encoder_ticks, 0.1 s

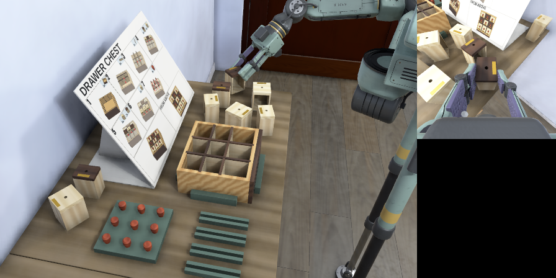R joints 99 107 -84 125 -33 45 128, 639 -47 79, 39 69 -61, 87 -50 0, 39. Torso joints 579. Base. Camera 211 954 720, 36 -67 -65, -88 -48 0
3178,3267,1096,3472,1670,2564,3503,39,579,0,0,2048

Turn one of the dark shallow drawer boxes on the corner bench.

3178,3267,1094,3473,1668,2562,3501,30,579,0,0,2048
